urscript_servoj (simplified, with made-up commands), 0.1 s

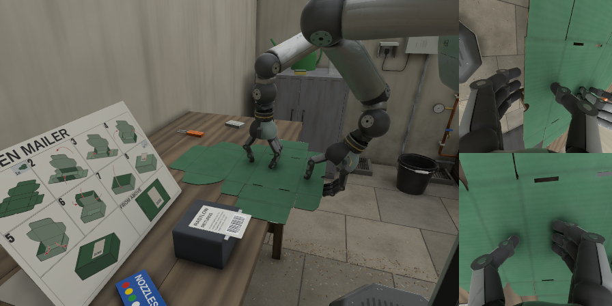R joints 84 5 -109 64 -69 3 -29, 578 -25 20, 0 1 -100, -100 1 0, 55, tips 0 -37 144, 23 36 146, 0 36 146, -23 36 146. L joints 90 -5 -134 121 -71 -47 40, 386 44 8, 50 0 -86, 86 0 50, 50, tips 0 35 145, 23 -32 146, 0 -33 146, -23 -33 147. Torso joints 823. Base. Camera 384 833 460, 31 -85 -43, -94 -34 -1
right: servoj([1.4580, 0.0843, -1.9065, 1.1156, -1.2072, 0.0523, -0.4991])
right: rq_move(143)
right: set_thumb([0.000, -0.037, 0.144])
right: set_index([0.023, 0.036, 0.146])
right: set_middle([0.000, 0.036, 0.146])
right: set_ring([-0.023, 0.036, 0.146])
left: servoj([1.5705, -0.0920, -2.3398, 2.1181, -1.2370, -0.8125, 0.7044])
left: rq_move(154)
left: set_thumb([0.000, 0.035, 0.145])
left: set_index([0.023, -0.032, 0.146])
left: set_middle([0.000, -0.033, 0.146])
left: set_ring([-0.023, -0.033, 0.147])
set_torso([0.823])
set_base([0.000, 0.000, 0.0000])

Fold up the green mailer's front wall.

right: servoj([1.4418, 0.0793, -1.9160, 1.1039, -1.1888, 0.0421, -0.5022])
right: rq_move(144)
right: set_thumb([0.000, -0.038, 0.145])
right: set_index([0.023, 0.035, 0.147])
right: set_middle([0.000, 0.035, 0.147])
right: set_ring([-0.023, 0.035, 0.147])
left: servoj([1.6128, -0.0478, -2.3149, 2.1213, -1.1983, -0.7805, 0.6285])
left: rq_move(155)
left: set_index([0.023, -0.033, 0.147])
left: set_middle([0.000, -0.032, 0.146])
set_torso([0.821])
set_base([0.000, 0.000, 0.0001])
